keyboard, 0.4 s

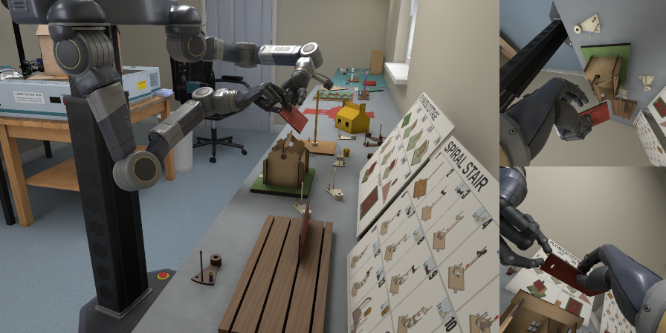R 103 218 1047, 82 53 -23, 51 -85 -13, 0, tips 16 42 124, 24 54 125, 9 54 125, -9 40 59, -20 38 54. L 140 228 1136, -3 19 -98, 64 -75 -17, 21, tips 15 -29 125, 23 -65 125, 6 -65 125, -10 -40 66, -21 -39 60. Base. Camera 438, 0 35 94, 100 0 0

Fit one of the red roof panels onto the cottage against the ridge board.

L> a1 f3 s15
